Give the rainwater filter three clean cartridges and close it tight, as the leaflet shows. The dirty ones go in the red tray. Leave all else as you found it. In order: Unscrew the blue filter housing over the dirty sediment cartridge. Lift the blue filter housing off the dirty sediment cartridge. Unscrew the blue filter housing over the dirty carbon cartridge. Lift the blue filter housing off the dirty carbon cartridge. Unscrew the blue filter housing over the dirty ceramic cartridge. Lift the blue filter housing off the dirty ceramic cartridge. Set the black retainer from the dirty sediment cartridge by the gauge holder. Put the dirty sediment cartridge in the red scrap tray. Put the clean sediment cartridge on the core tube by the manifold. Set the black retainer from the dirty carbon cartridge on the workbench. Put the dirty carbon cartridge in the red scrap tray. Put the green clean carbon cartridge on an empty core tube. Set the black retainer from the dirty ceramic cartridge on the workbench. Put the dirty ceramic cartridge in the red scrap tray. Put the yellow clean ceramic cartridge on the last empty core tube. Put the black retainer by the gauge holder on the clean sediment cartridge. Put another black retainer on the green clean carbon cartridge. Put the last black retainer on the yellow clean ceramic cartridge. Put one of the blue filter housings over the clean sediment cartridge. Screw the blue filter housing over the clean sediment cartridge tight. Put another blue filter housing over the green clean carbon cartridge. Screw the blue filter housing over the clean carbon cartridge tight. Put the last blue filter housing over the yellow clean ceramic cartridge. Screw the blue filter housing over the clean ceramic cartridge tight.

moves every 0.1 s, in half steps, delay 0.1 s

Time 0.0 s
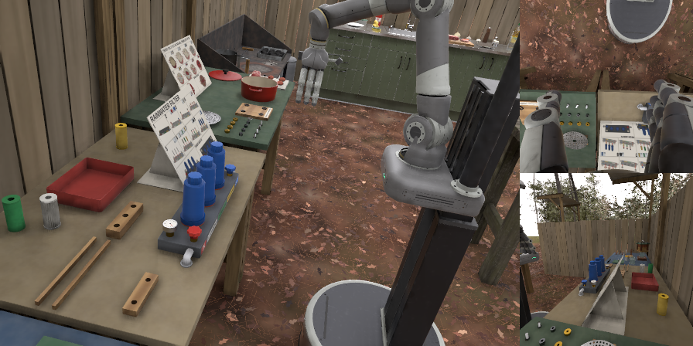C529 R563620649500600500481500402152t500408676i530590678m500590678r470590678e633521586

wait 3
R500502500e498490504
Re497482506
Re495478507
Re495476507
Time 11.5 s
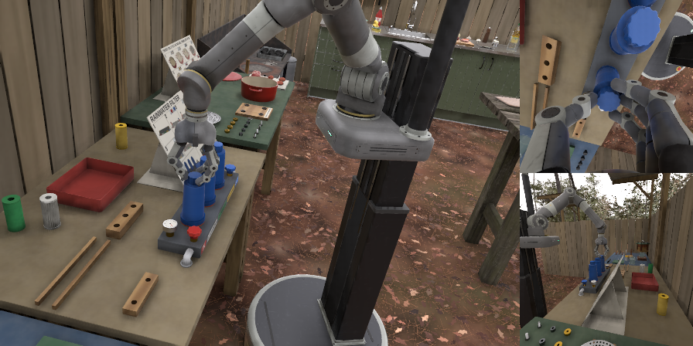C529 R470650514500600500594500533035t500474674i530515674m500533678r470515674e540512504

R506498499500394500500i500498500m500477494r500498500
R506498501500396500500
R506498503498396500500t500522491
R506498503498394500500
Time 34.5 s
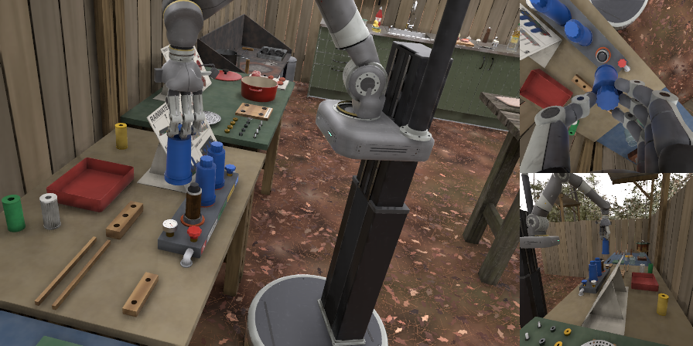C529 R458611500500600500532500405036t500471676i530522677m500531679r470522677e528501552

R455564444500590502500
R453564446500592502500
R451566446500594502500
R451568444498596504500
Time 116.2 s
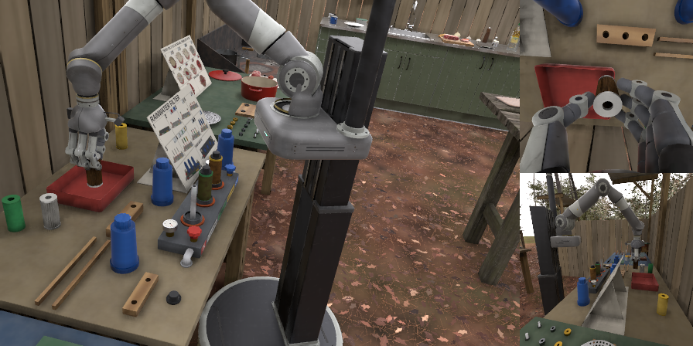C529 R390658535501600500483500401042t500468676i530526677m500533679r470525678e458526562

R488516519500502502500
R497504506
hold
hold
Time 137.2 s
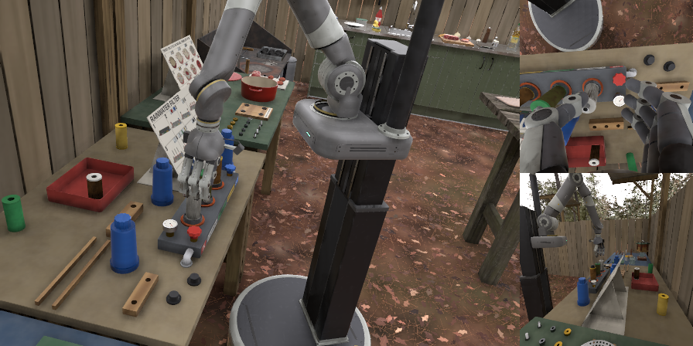C529 R479649506499600500472500404062t500456676i530541678m500542678r470541678e514498548

R493488605500492498500e521484560
R493490605502492500500
R493492603502492500500
R494496597502492498500
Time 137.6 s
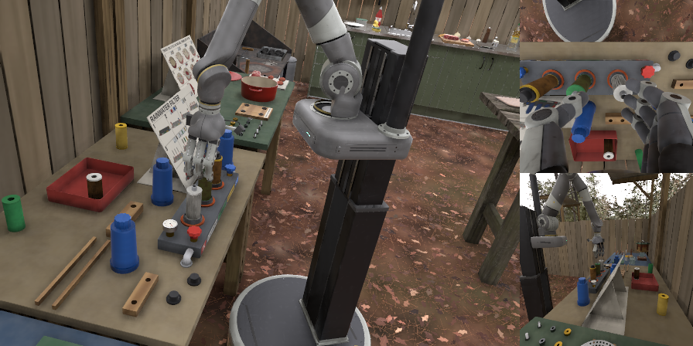C529 R477647529499600500478499402062t500456676i530541678m500542678r470541678e520494561

R495504581502494500500
R497512558500496500500
R499510530
R499504510502500500500
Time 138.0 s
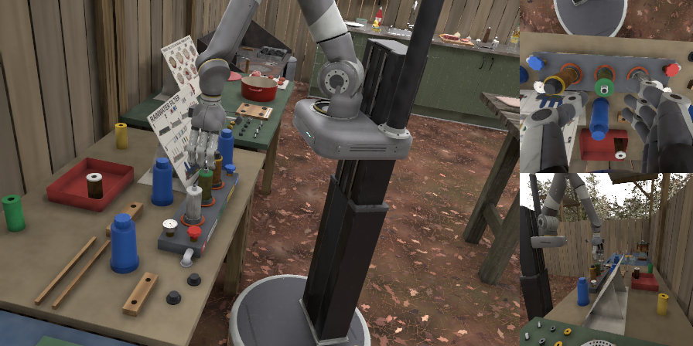C529 R477649543500600499482499402062t500456676i530541678m500542678r470541678e521494568

hold
hold
R502520500
R502542500
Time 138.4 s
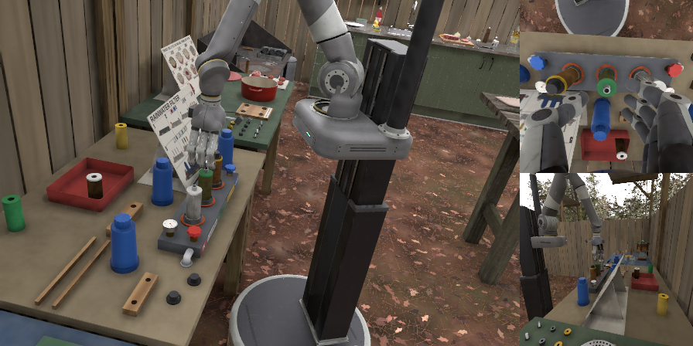C529 R477652543500600500482500402062t500456676i530541678m500542678r470541678e519495567

R500556498
R498558498
R502550500
R502538500
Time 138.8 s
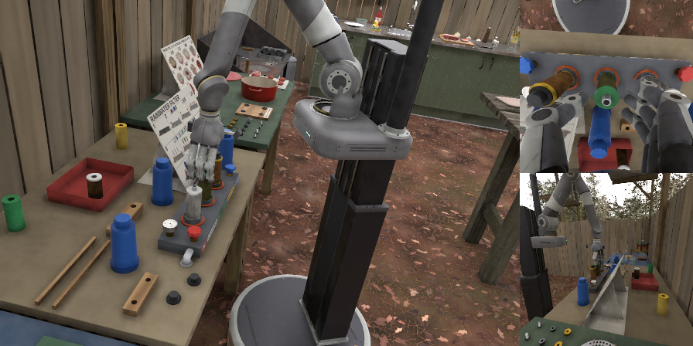C529 R477663543500600500482500402062t500456676i530541678m500542678r470541678e509502564

R500520500
hold
hold
hold
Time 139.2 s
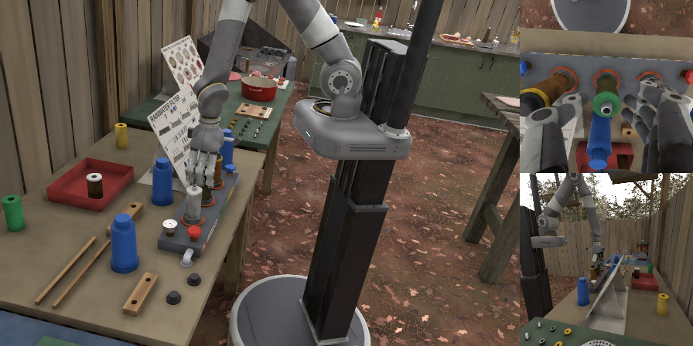C529 R477665543500600500482500402062t500456676i530541678m500542678r470541678e506504563

Rt500505500i500496500m500496500r500495500
Rt500512500i500488500m500488500r500487500
Rt500512500i500488500m500488500
Rt500513500i500488500m500488500r500487500
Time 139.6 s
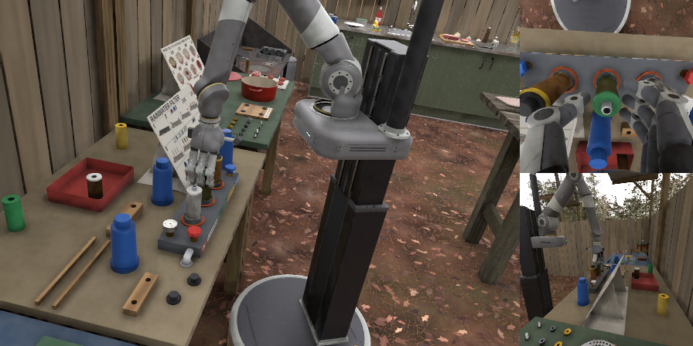C529 R477665543500600500482500402046t500464676i530532678m500533678r470531679e507504563

Rt500507500i500495500m500494500r500494500
Rt500500499i500495500m500500499r500494500
Rt500503499i500499500m500497499r500499499
Rt500506498i500499500m500495499r500498499
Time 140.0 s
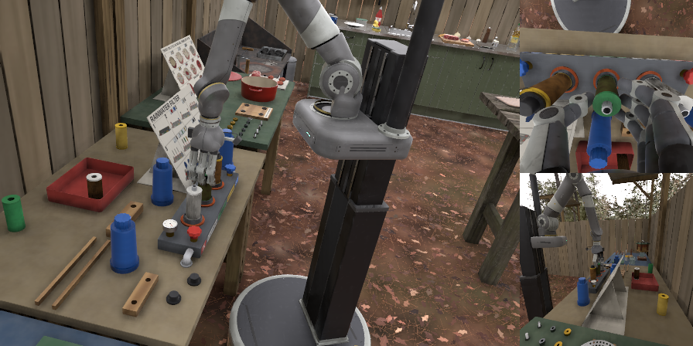C529 R477665543500600500482500402043t500466676i530526678m500533678r470524678e507504563

Rt500510498i500498499m500494499r500498499
Rm500494499
R500494500t500508498m500493498
R500468500
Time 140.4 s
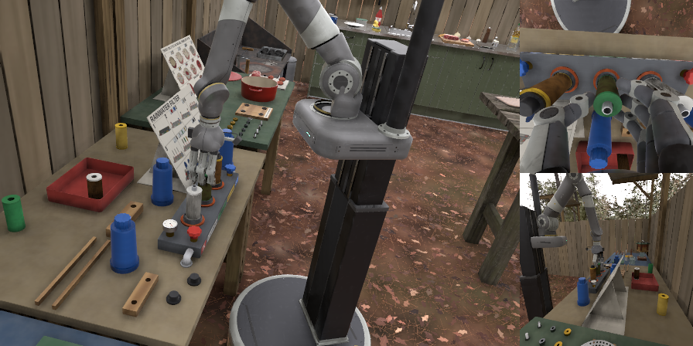C529 R477664543500600500482500402041t500469676i530524677m500534679r470523678e507504563

R500438498m500492498
R502414498
R500400500
R500396500
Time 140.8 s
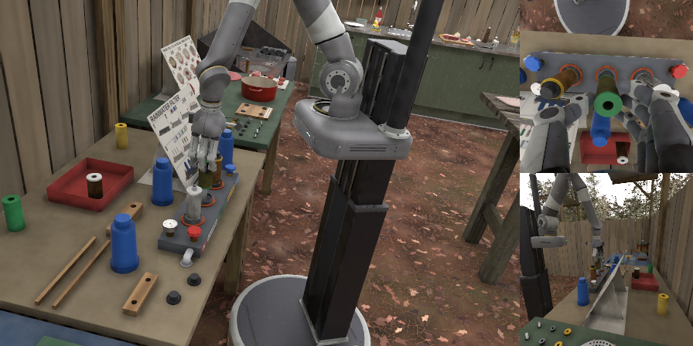C529 R477644543499600500482500402041t500469676i530524677m500534678r470522678e522493567

R498396500
R481404508500504498500
R457416516500510498500
R432438524500512498500
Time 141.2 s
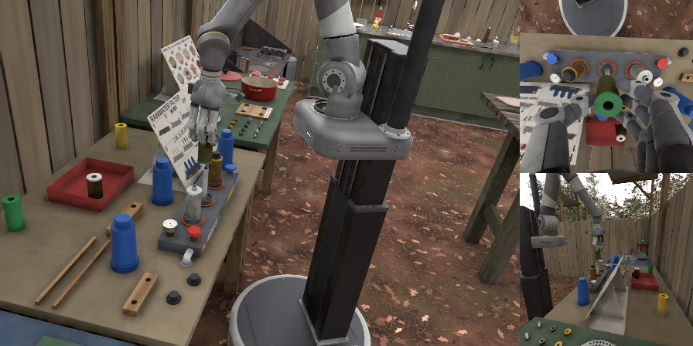C529 R470624545499600501477500403041t500469676i530524677m500534678r470522678e538486566

R413456534500512498500
R405464538500512498500
R407466536500512500500
R409464536500512502500e458526528
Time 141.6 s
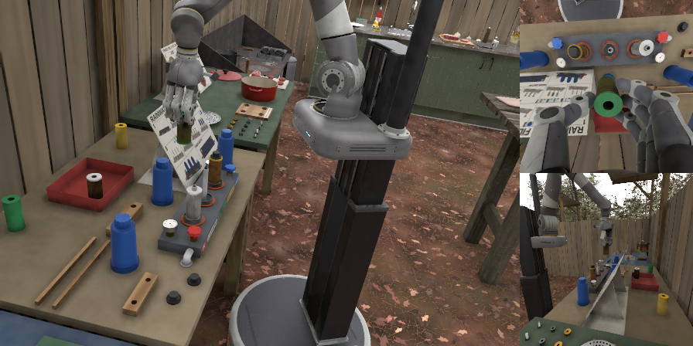C529 R452617552500600500469500405041t500469676i530524677m500534678r470522678e530490571

R409464536500512502500
R409464536500512500500
R407466536500512500500
R407474536500512502500
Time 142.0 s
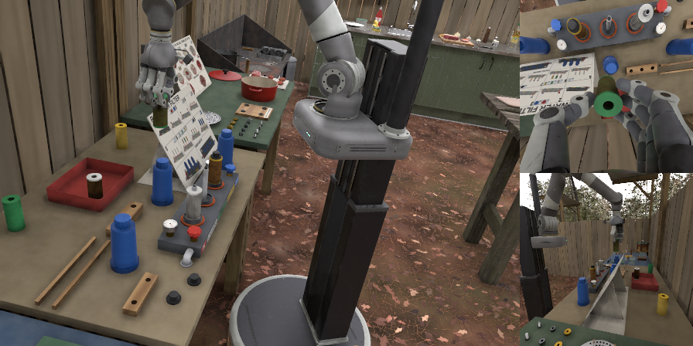C529 R432609560501600500461500408041t500469676i530524677m500534678r470522678e519497576

R405484536500512502500
R405492536502512502500
R403500539502510502500
R405506536500510502500
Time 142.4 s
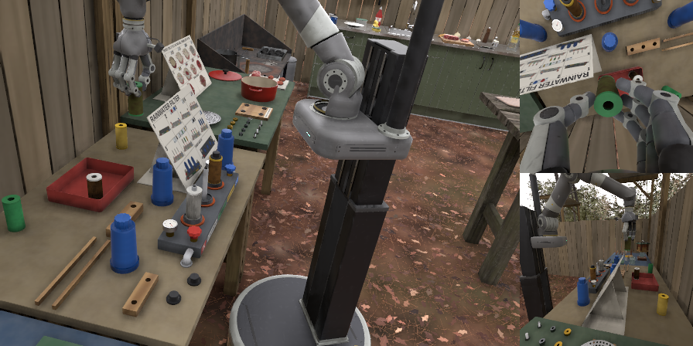C529 R407607570501600500452500412041t500469676i530524677m500534678r470522678e504510577

R411518534500512502500
R434552526500510502500
R461584513500508502500
R484598505
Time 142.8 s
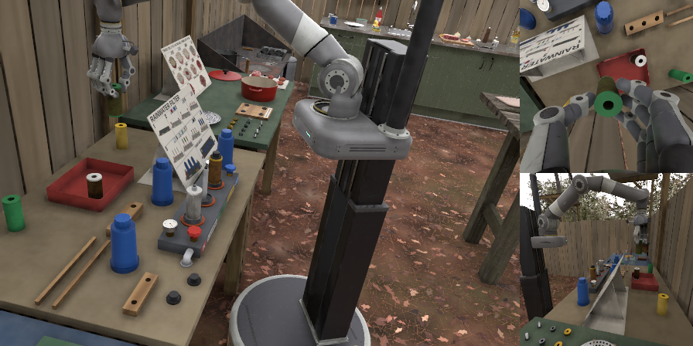C529 R395621575501600500445500416041t500469676i530524677m500534678r470522678e491526577

R498602500e483534516
R502604500e485536517
R500604500e483540512
R500602500e483544510
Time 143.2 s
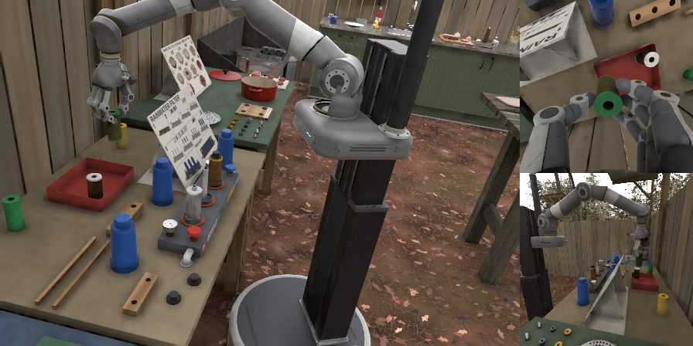C529 R395642575501600500445500416041t500469676i530524677m500534678r470522678e486536580

R502598498e485544507
R502580500e486538505
R502560500e490530503
R502532500e496514502
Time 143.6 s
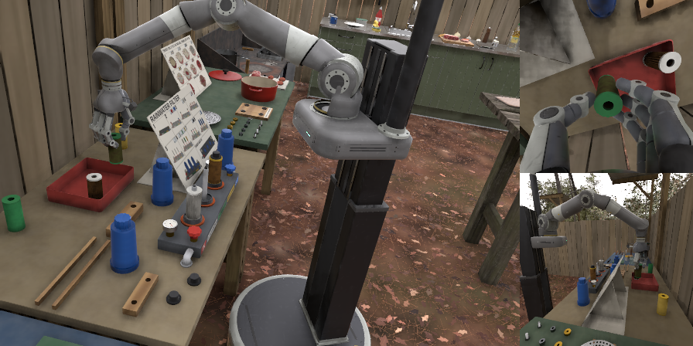C529 R395661575501600500446500416041t500469676i530524677m500534679r470522678e482546581

Re500502502
hold
R500498500
R498504498
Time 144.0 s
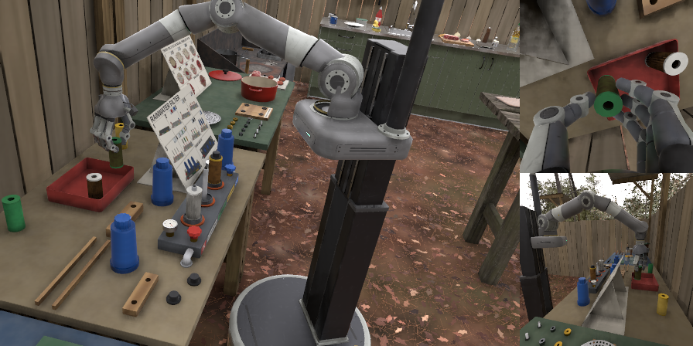C529 R395661575500600500445500416041t500469676i530524677m500534678r470522678e482546581

R498528496
R498552496
R498562498
R500556500502500502500
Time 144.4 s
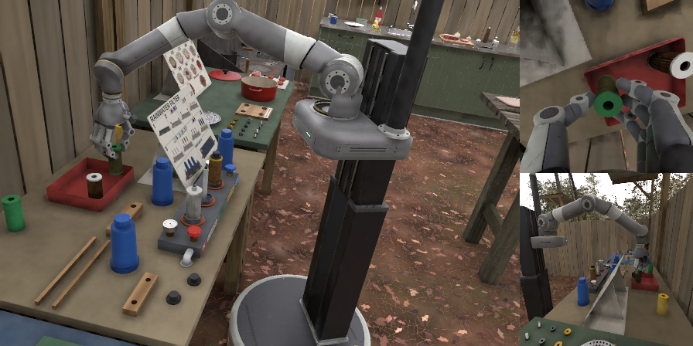C529 R394671574501600500445500416041t500469676i530524677m500534678r470522678e480553580

R502538500
R502522498
R498510500
hold
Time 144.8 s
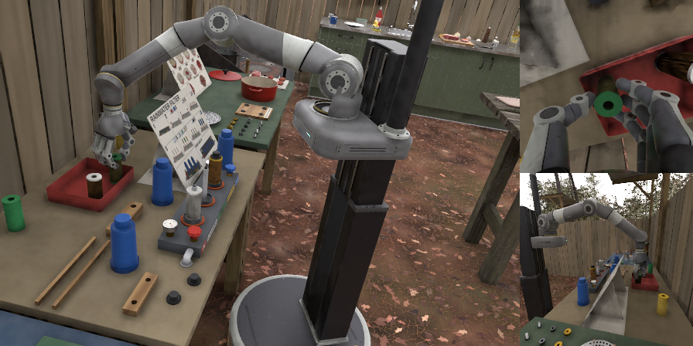C529 R394677574500600501445500416041t500469676i530524677m500534678r470522678e479557579

hold
hold
Rt500504499m500493499
R500500500500502500500t500501500m500498500
Rt500499500i500501500m500501500r500501500
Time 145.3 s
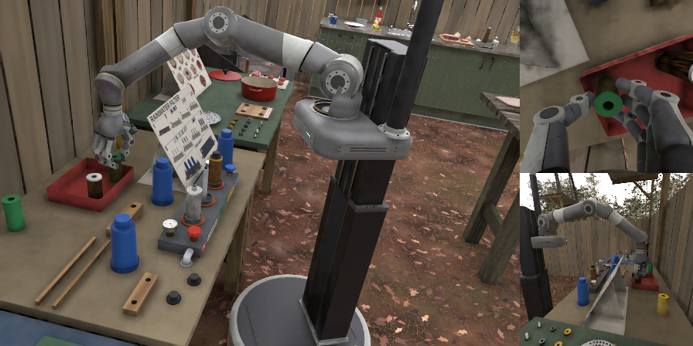C529 R394677574500600501445500417042t500469676i530524677m500534679r470522678e479557579

R500496500t500498500i500503500m500502500r500503500
R500470500500498500500t500497500i500504500m500503500r500504500
R502438500t500496500i500505500m500504500r500505500
R502412500t500488500i500514501m500511500r500516501
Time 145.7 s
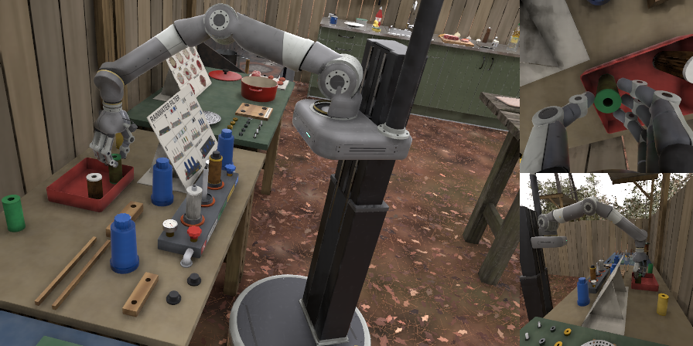C529 R394670574499600501446500416048t500466676i530528677m500537679r470526678e480551580

R502402500t500490500i500513501m500507500
R500398498m500503499r500513500e520446504
R500398498i500505500m500498499
R500398500
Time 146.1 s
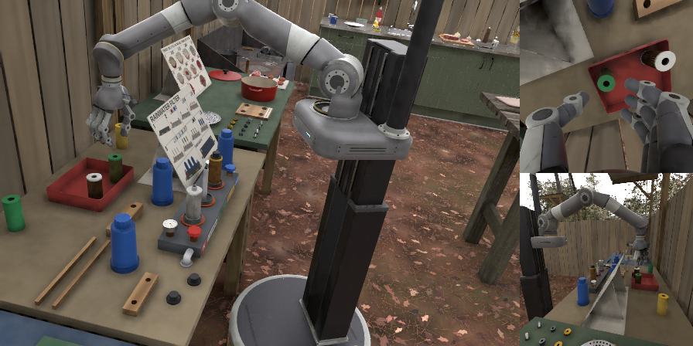C529 R394648574499600501446500416062t500457676i530540678m500543678r470541678e485538580

R500398500
R500398498
R501400494
R504412472500494498500
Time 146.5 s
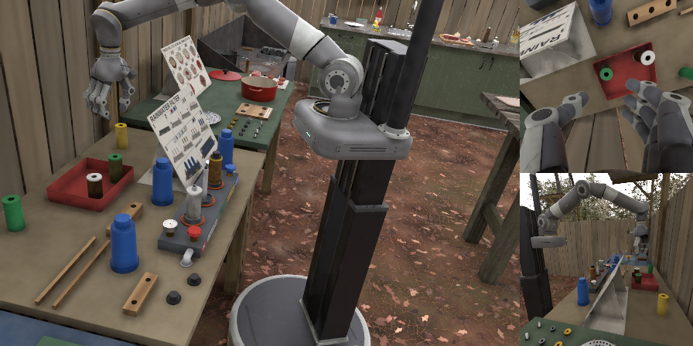C529 R394625574499600501446500416062t500457676i530541678m500542678r470542678e490528578

R503432446500488498500
R505478423500486498500
R507526415500488498500
R505556417500488500500
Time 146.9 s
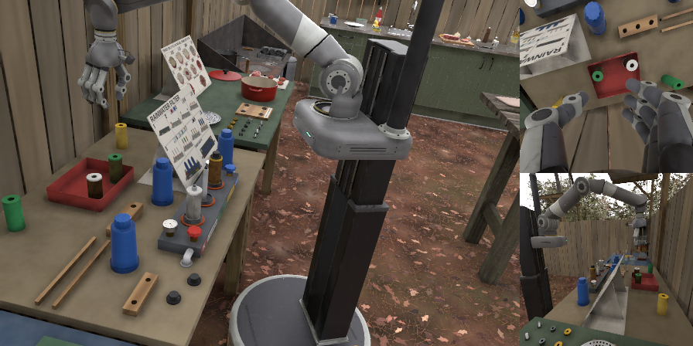C529 R396619558500600500454500411062t500457676i530541678m500542678r470542678e490524571

R504566425500486500500
R506570425500486500500e480528482
R507570425500486500500
R506568425500486500500
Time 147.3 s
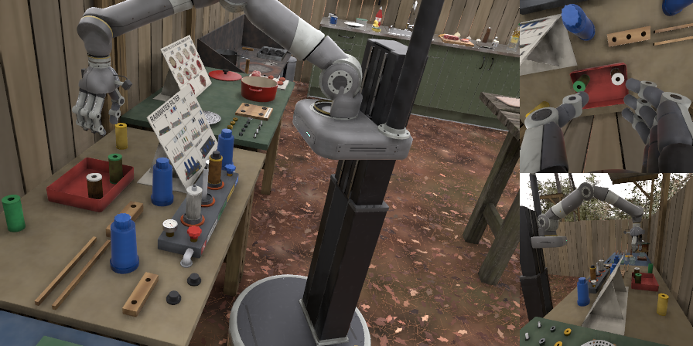C529 R397635541500600501464501407062t500457676i530541678m500542678r470542678e486530566

R506568425498488502500
R506570425498488502500
R506568427500486500500
R506566427500486500500
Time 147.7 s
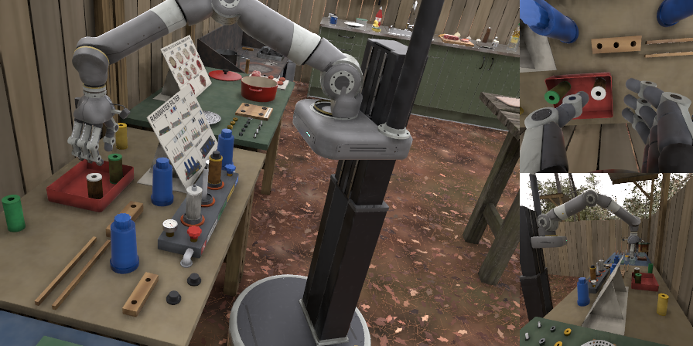C529 R398650525500600501473501404062t500457676i530541678m500542678r470542678e481539557

R506566429500488502500
R505554443500490502500
R502538458498492502500
R502520478
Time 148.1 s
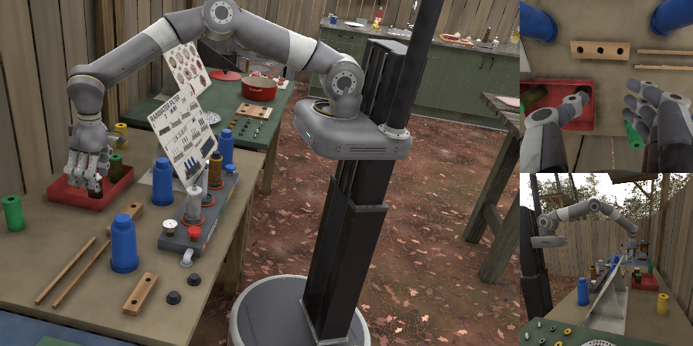C529 R399662511500600501481501402062t500457676i530541678m500542678r470542678e478547550

hold
R500500502500500500500
hold
hold
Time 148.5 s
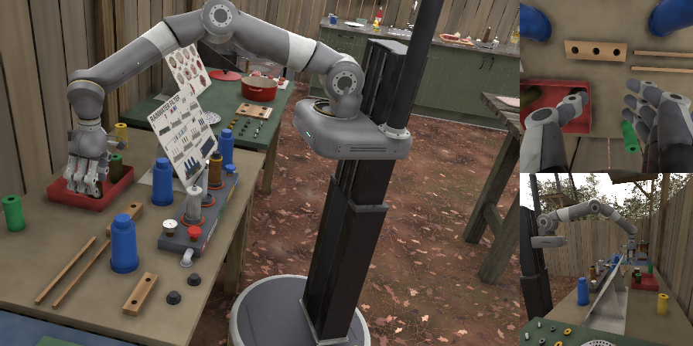C529 R399663511500600501481501402062t500457676i530541678m500542678r470542678e478548549

hold
B507500500
B520500500
B533500500
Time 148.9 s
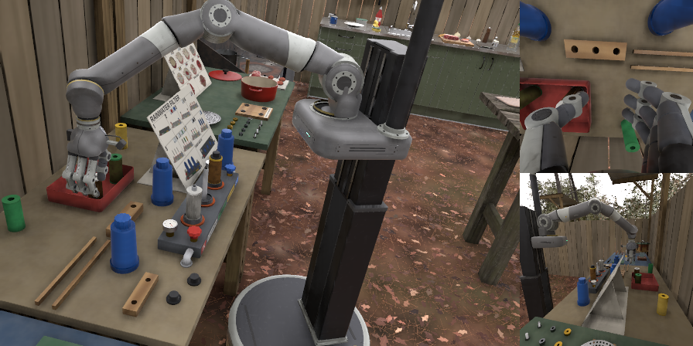C529 R394663509499600500481500402062t500457676i530541678m500542678r470542678e474548548

B544500500
B552500500
B558500501
B560500501
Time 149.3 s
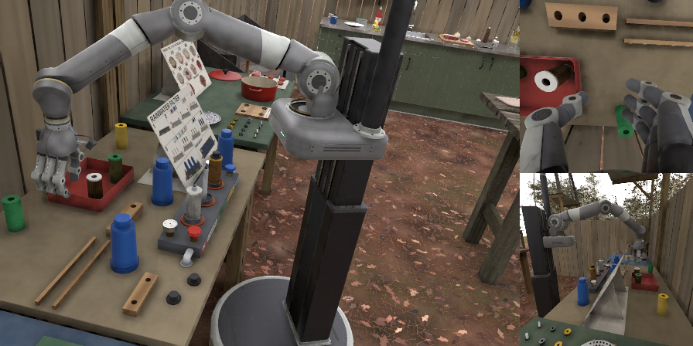C529 R374663505499600500481500402062t500457676i530541678m500542678r470542678e452548543

B558500500
B553500500
B546500500
B535500500
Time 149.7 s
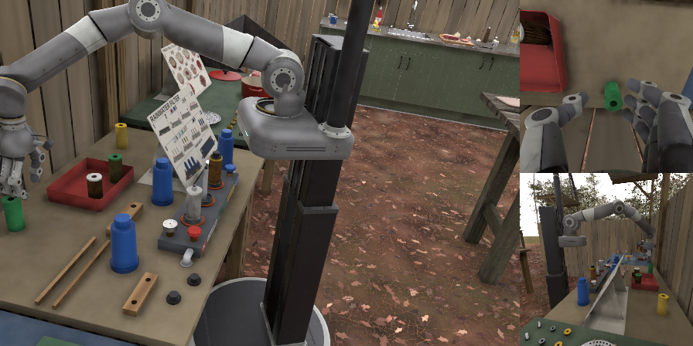C529 R350663499500600501481501402062t500457676i530541678m500542678r470542678e429548537

B522500500
hold
hold
hold
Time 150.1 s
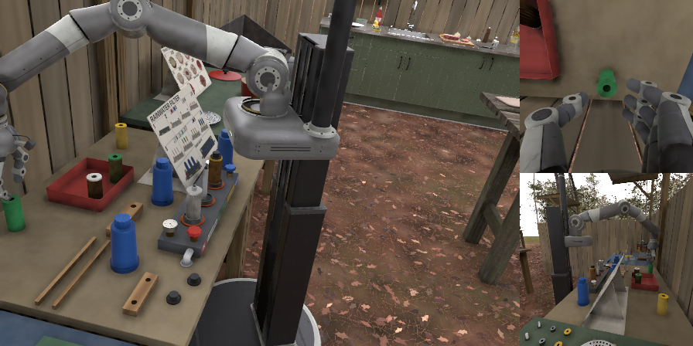C529 R345663497500600501482501402062t500457676i530541678m500542678r470542678e423548536

hold
hold
R500506500
R500512498
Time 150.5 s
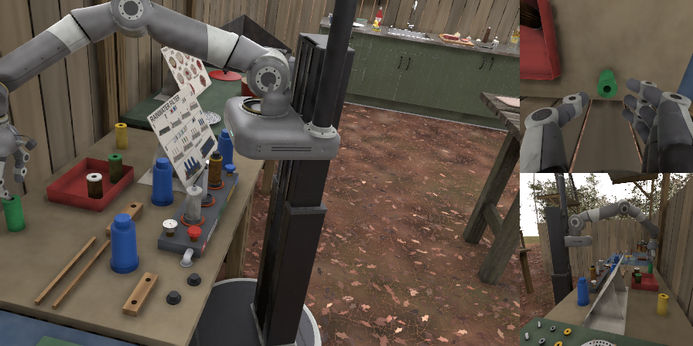C529 R345664497500600501481500402062t500457676i530541678m500542678r470542678e423548536

R500512498
hold
hold
hold
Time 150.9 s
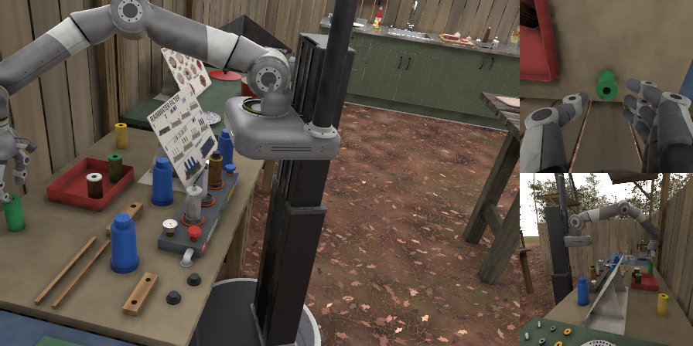C529 R345665497500600501481501402062t500457676i530541678m500542678r470542678e423549536

R500526500
R502554500
R502562500
R500550500
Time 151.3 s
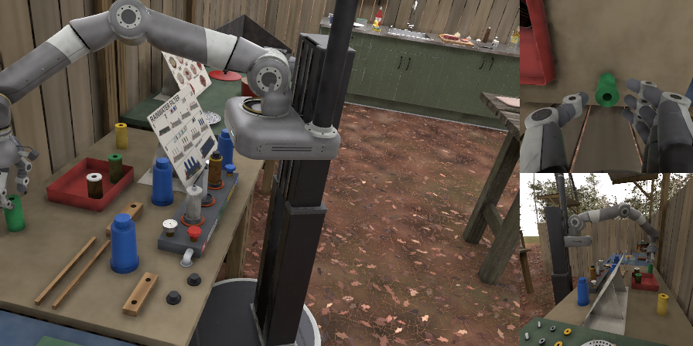C529 R345675497500600501481501402062t500457676i530541678m500542678r470542678e422555535

R502528502
R500508502
hold
R500500500
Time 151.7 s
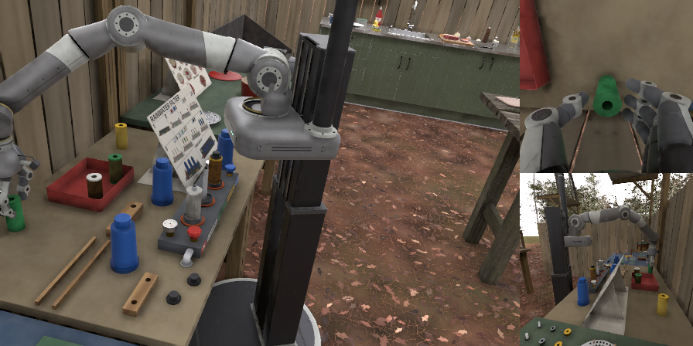C529 R345678497500600501481500402062t500457676i530541678m500542678r470542678e421558535

Rt500504500i500496500m500496500r500496500
Rt500512500i500488500m500488500r500488500
Rt500512500i500488500
Rt500513500i500488500m500488500r500488500
Rt500504500i500499500m500498500r500498500
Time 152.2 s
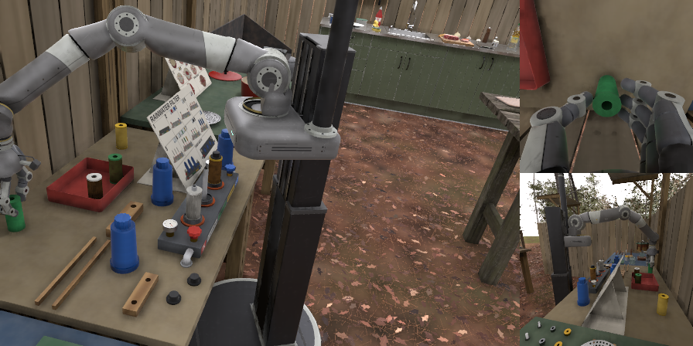C529 R345678497500600501481500402042t500467676i530530678m500532678r470530678e421558535

Rt500501499r500502500
Rt500504498i500501500m500498499r500502500
Ri500499499m500497499
R500494500t500507498i500496499m500494499r500496499
